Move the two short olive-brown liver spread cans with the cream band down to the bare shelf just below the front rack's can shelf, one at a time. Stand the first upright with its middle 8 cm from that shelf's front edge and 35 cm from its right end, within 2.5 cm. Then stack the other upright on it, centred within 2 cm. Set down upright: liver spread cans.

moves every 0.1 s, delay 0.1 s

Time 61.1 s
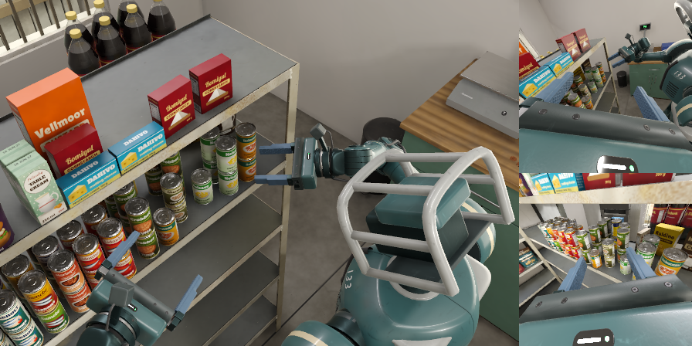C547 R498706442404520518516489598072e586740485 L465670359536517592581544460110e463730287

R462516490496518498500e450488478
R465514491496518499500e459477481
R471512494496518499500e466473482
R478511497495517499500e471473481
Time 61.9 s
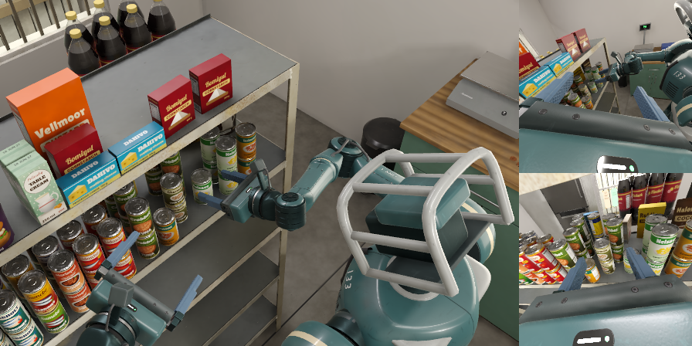C547 R473717438423527558560498580072e553724469 L465670359536517592581544460110e463730286

R463514509497510499500e484473480
R470511512497509499500e488477483
R479507513498507499500e493483488
R486504511e497489494
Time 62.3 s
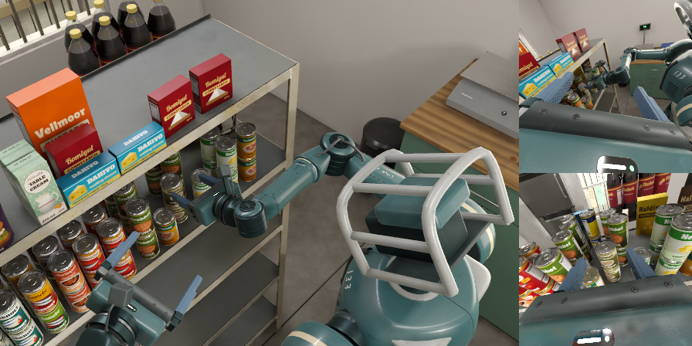C547 R458722443434530568572500570072e546714461 L465670359536517592581544460110e463730287

R492503507e500494499
R495502505e501493500
R497501503e501495500
Re501497500
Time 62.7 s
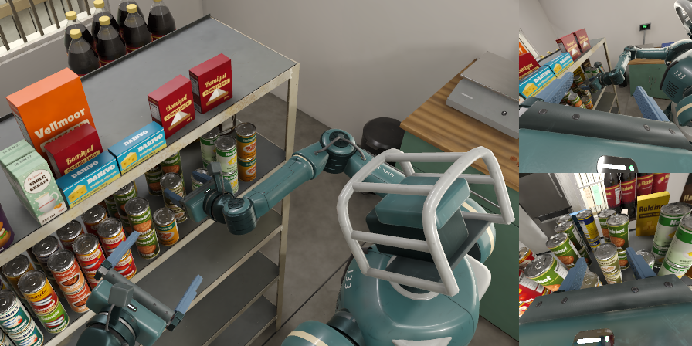C547 R455724446435531569572500569072e546710459 L465670359536517592581544460110e463730287

hold
hold
R499501501
R497508503e500498500
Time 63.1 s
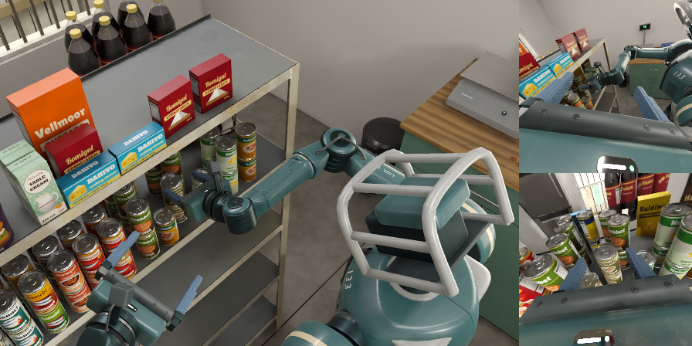C547 R455724446434531569572500569072e546709459 L465670359536517592581544460110e463730286

R494516506e500495499
R490520509e499494497
R487523512e498493495
R485522515e498494495
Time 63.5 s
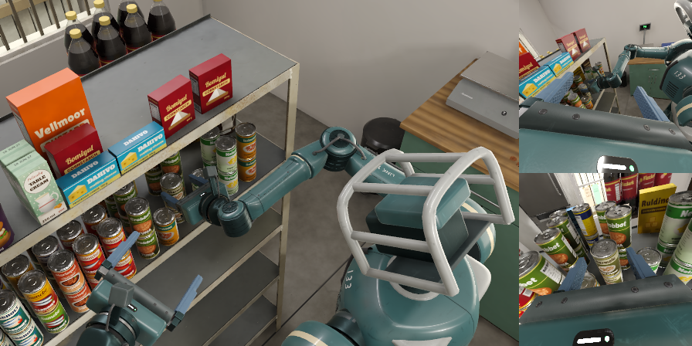C547 R451731449434531569572500569072e546707458 L465670359536517592581544460110e463730287

R485518516
R486511514
R488506512
R493502507
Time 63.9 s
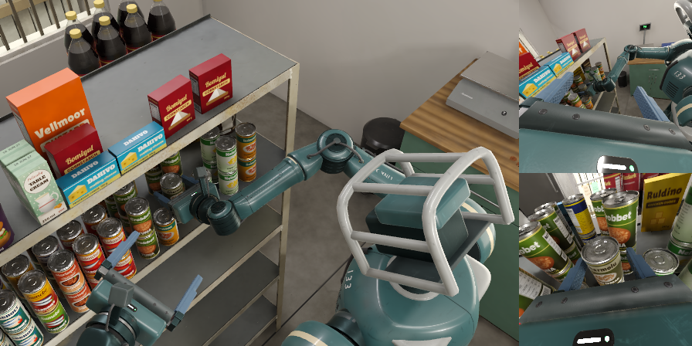C547 R445738456434531569572500569072e544708457 L465670359536517592581544460110e463730287

hold
hold
R500500500500500500468
R500500500
hold
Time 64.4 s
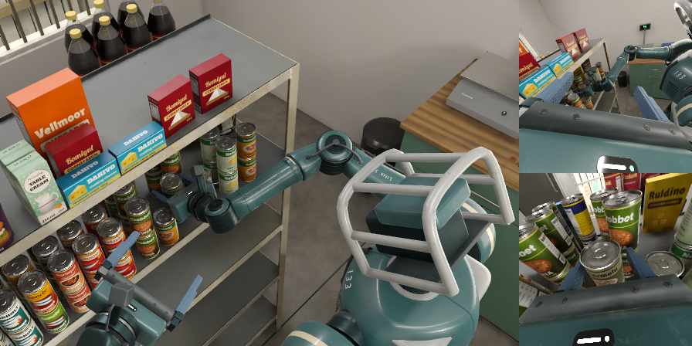C547 R444738457434531569572500569072e544708456 L465670359536517592581544460110e463730287

hold
hold
hold
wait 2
R504493497
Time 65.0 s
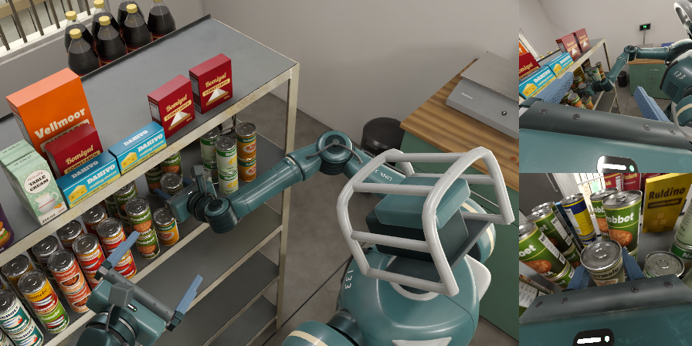C547 R444738457434531569572499569052e544708456 L465670359536517592581544460110e463730287

R509488492
R519489485
R529494480
R535497475
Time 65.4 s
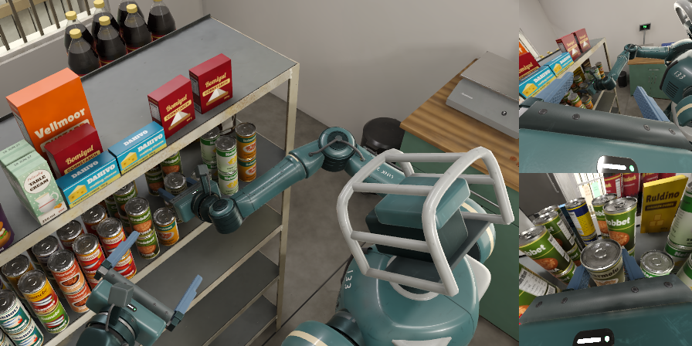C547 R447735454434531569572500569052e546706458 L465670359536517592581544460110e463730287

R536498474500499500500e508490506
R529499479500498500500e506491504
R520500486e504489500
R510500493e501492498
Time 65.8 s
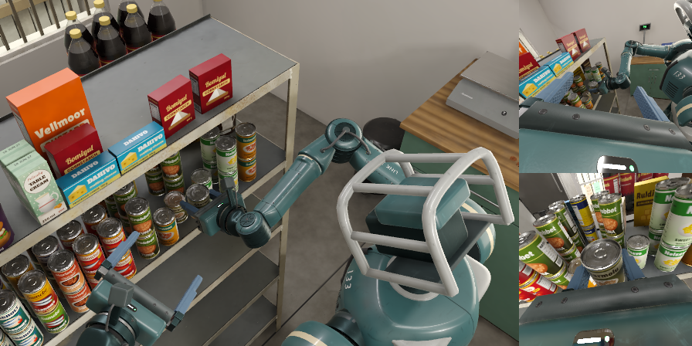C547 R462734443433531567571500571052e549702460 L465670359536517592581544460110e463730286

Re500497499
hold
hold
hold
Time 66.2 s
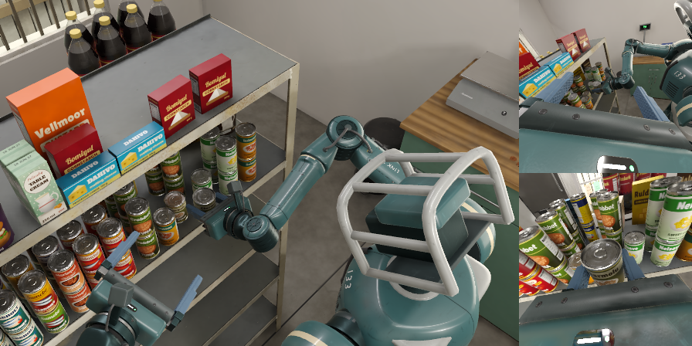C547 R465734441433531567571500571052e549700460 L465670359536517592581544460110e463730287

R500503500e500503500 L500504500e500504500
R500510500e500510500 L500511500e500510500
R500517500e500517500 L500518500e500518501
R500523500e500521500 L500523500e499524503
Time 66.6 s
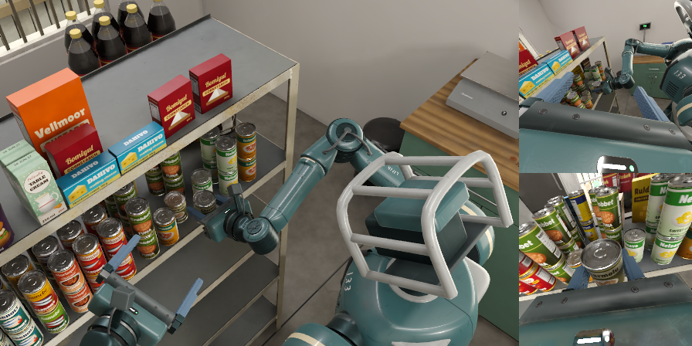C547 R465736441433531567571500571052e549702460 L465672359536517592581544460110e463733287

R500525500e500523500 L500525500e499526503
R500523500e500522500 L500523500e500523501
R500520500e500521500 L500521500e500520500
R500520500e500521500 L500521500e500521500
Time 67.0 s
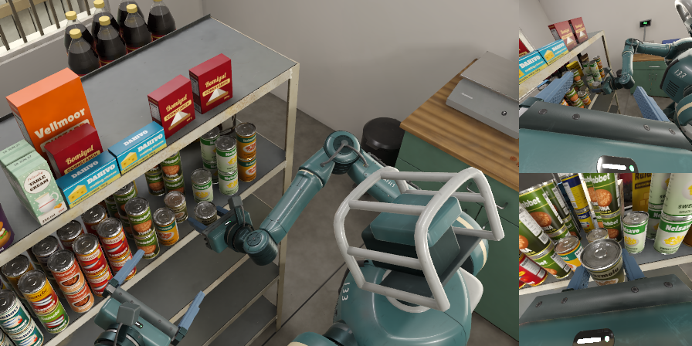C547 R465746441433531567571500571052e549712460 L465683359536517592581544460110e463743288

R500520500e500521500 L500520499e500520500
R500520500e500520500 L500520499e500520500
R501520500e500520500 L501521500e500521500
R501519500e500519500 L500520500e500519499
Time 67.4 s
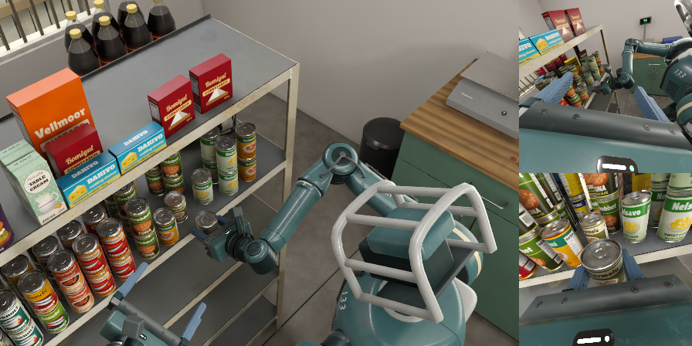C547 R465757441433531567571500571052e549721460 L465693359536517592581544460110e463753288

R500517500e500518500 L500517500e500517499
R500514500e501516500 L500513500e501512496
R500507500e501510500 L500507500e502505495
hold
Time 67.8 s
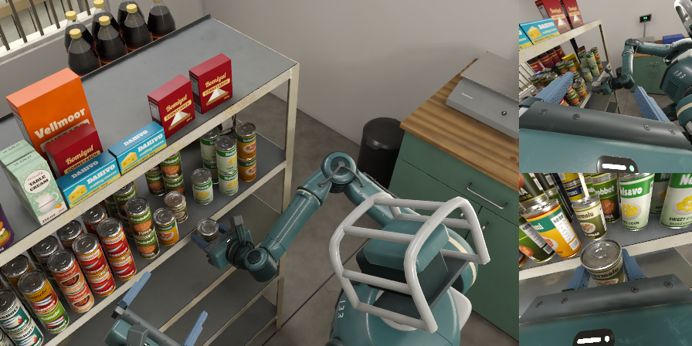C547 R465764441433531567571500571052e549729460 L465700359536517592581544460110e463760287

hold
hold
hold
R500509499
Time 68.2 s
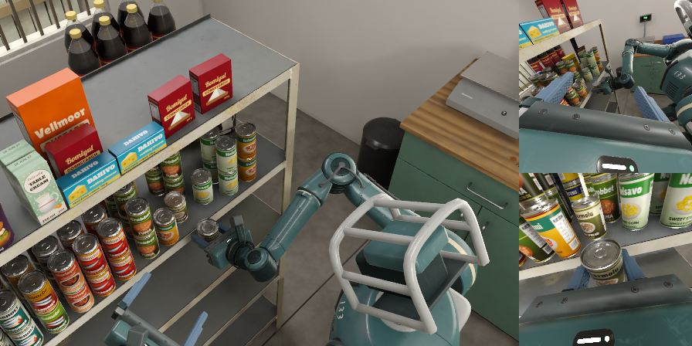C547 R465763441433531567571500571052e549730460 L465700359536517592581544460110e463760286

R500520499
R500532500e495504495
R500540501e493507494
R500546500e491511492
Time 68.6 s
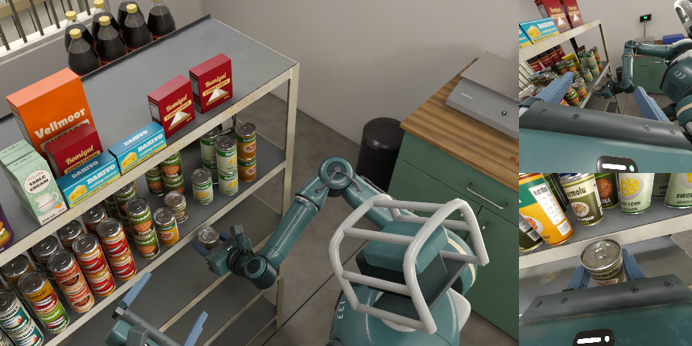C547 R465772441433531567571500571052e548732459 L465700359536517592581544460110e463760286

R500549500e489514490
R500550500500499500500e489520491
R500549500
R499549503
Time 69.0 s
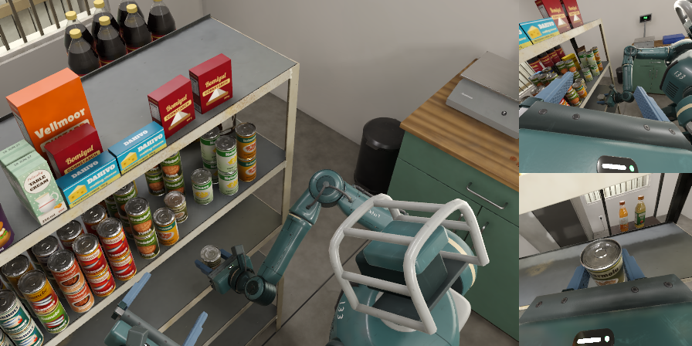C547 R465795441432531567570500571052e543739455 L465700359536517592581544460110e464760286

R495549505
R490546510
R484542516e495528491
R478535523
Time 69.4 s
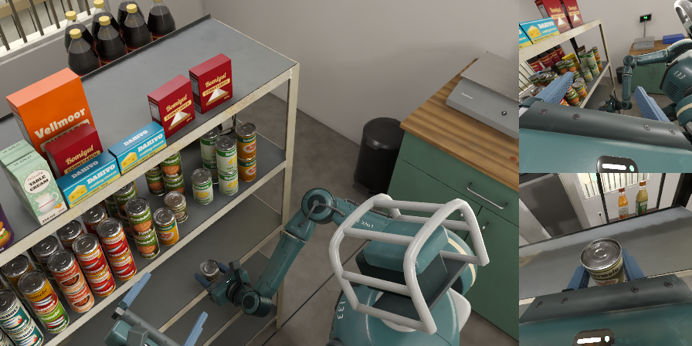C547 R462816445432531567570500571052e540753453 L465700359536517592581544460110e463760286

R473527528
R471518530
R472511528
R477506523
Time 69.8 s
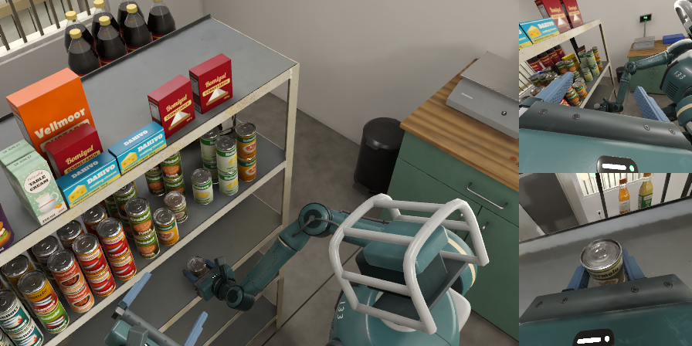C547 R451827455432531567570500571052e539764449 L465700359536517592581544460110e464760286

R485502516
R493499508
hold
R499499500
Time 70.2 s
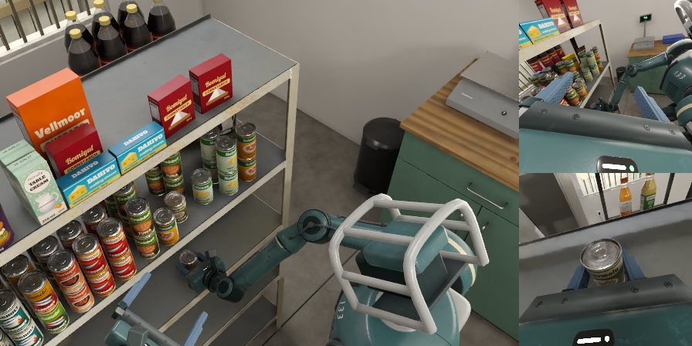C547 R444829462432531566570500572052e539767447 L465700359536517592581544460110e464760286

hold
hold
hold
R500502500
R500505500
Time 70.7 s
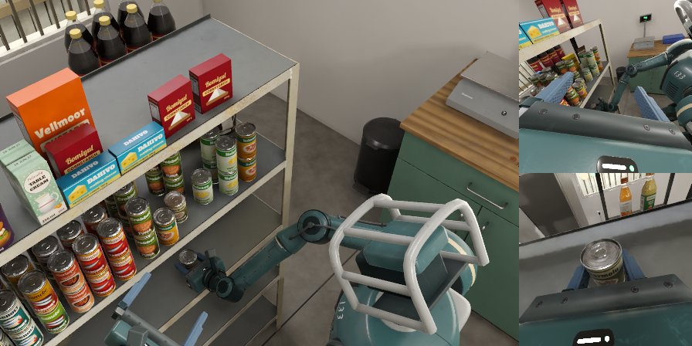C547 R444829462432531567570500571052e539768447 L465700359536517592581544460110e464760286

R500506500
R500505500
R500505500
R500505499
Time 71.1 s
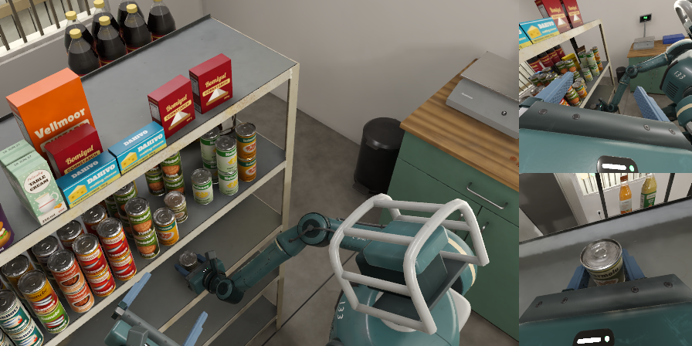C547 R444831462432531567570500571052e539769446 L465700359536517592581544460110e464760286

R500506500
R501506500
R501500500
hold
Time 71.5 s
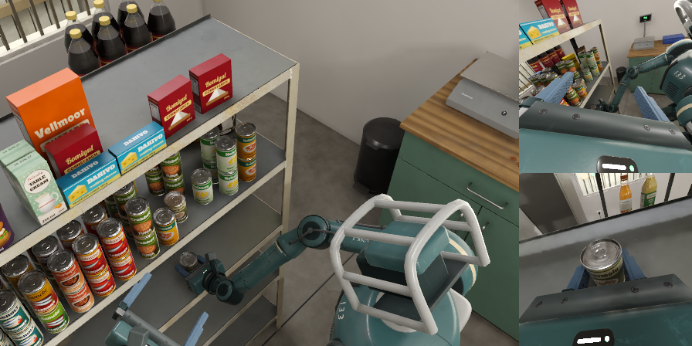C547 R444832462432531567570500571052e539771445 L465700359536517592581544460110e463760286

hold
hold
hold
hold
R500500500500500500524
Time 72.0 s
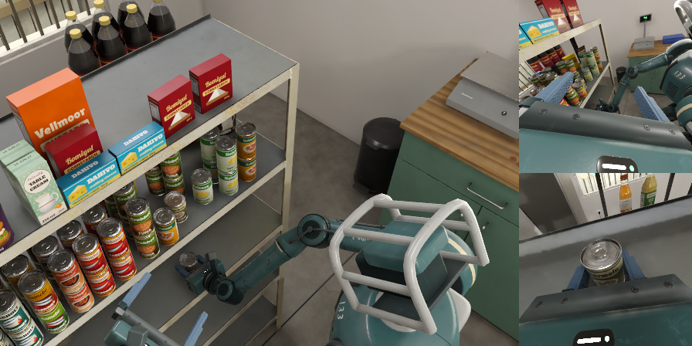C547 R444832462432531567570500571052e539770446 L465700359536517592581544460110e464760286

hold
hold
hold
hold
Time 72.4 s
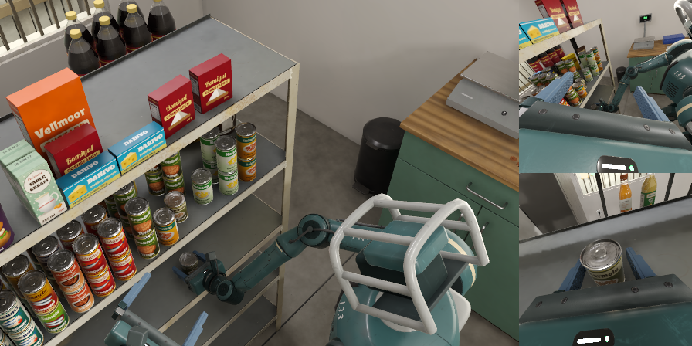C547 R444832462432531567570500571071e539770446 L465700359536517592581544460110e464760286

hold
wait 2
R507499493
R516498485e501490507
R527495477e501486510
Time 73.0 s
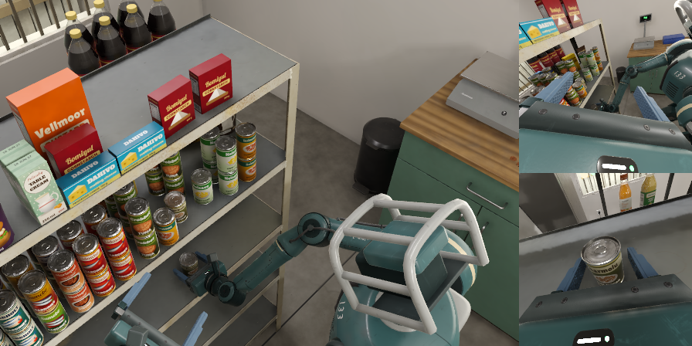C547 R446832460432531566570500572076e539770446 L465700359536517592581544460110e464760286

R535491472e503481512
R538481474
R537470479
R529459486500499500500
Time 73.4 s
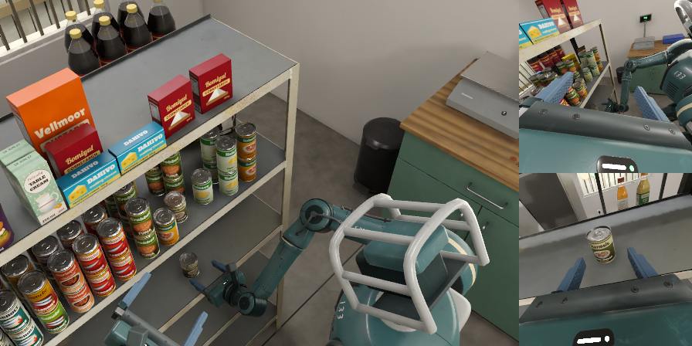C547 R461825449432531566570500572076e540762452 L465700359536517592581544460110e463760287

R521452492500498501500
R514448496500497500500e512459515
R509445498501497500500e513458512
R505444500501497500500e515460510
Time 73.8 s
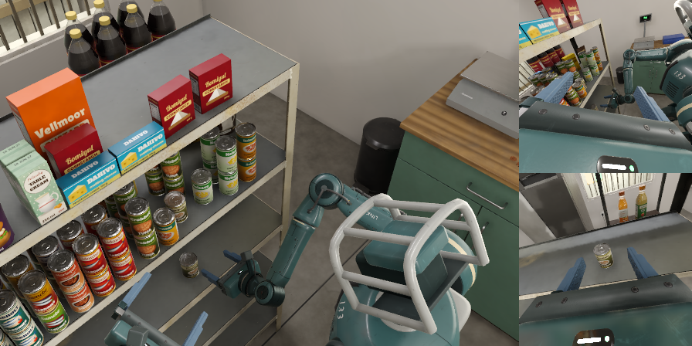C547 R470807445430531564567500574076e545746459 L465700359536517592581544460110e463760286

R504444501500497500500e518462510
R504445501500497500500e520464509
R504445501500497500484e522465507
R504445501500495500500e526467508
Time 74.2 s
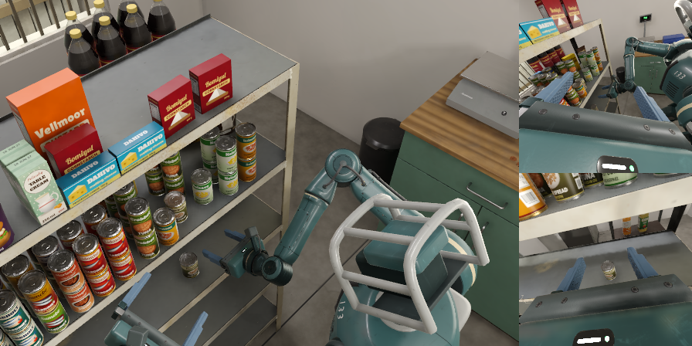C547 R472780446426531560563500577076e553729464 L465700359536517592581544460110e463760287

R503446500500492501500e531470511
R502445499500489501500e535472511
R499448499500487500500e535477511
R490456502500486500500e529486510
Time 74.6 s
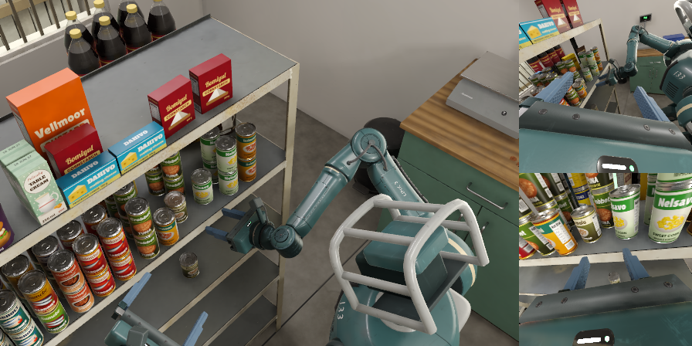C547 R473756446419531550552500585060e566716468 L465700359536517592581544460110e464760286

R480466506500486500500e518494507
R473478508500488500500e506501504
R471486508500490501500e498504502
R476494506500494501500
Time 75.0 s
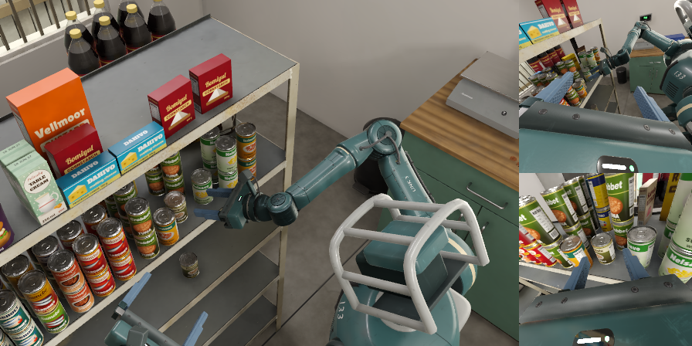C547 R464743448411531533535500594060e575712471 L465700359536517592581544460110e463760286

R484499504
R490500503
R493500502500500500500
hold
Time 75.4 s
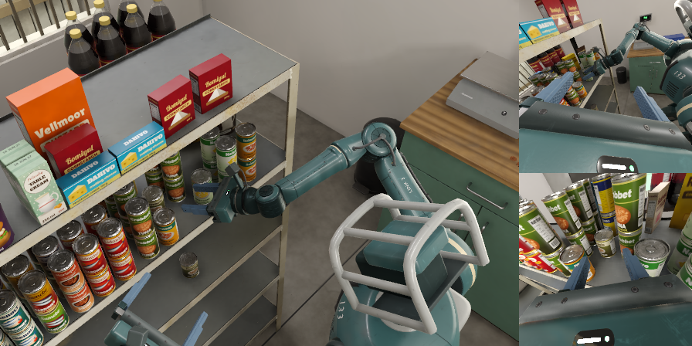C547 R457742450410530530532500595060e572714470 L465700359536517592581544460110e463760286

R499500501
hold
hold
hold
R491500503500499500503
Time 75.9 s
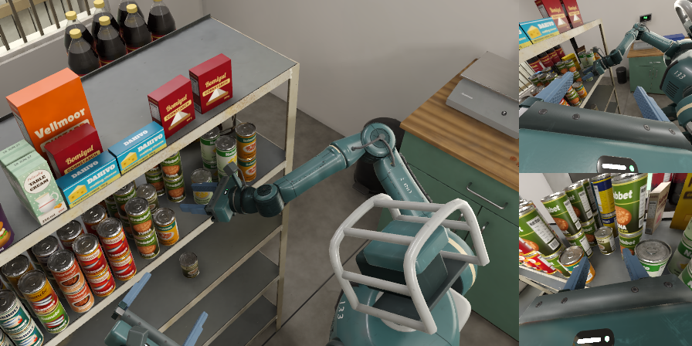C547 R457742450410531530532500595060e571714470 L465700359536517592581544460110e463760286

R480500507
R472501509500498500500
R471500509500497500500e484505491
R477499508
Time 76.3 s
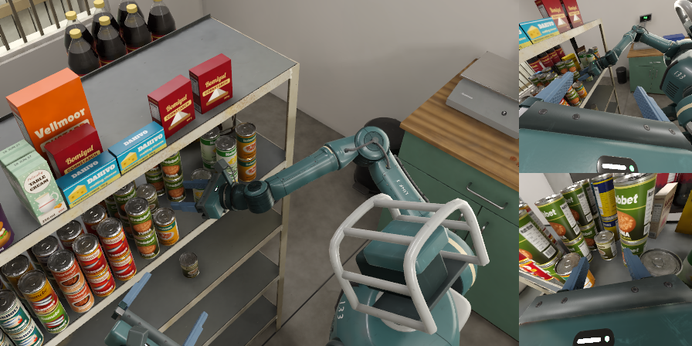C547 R449742453409531528530500595063e567716469 L465700359536517592581544460110e463760286

R485498505
R490500504
R493501504
R496501502
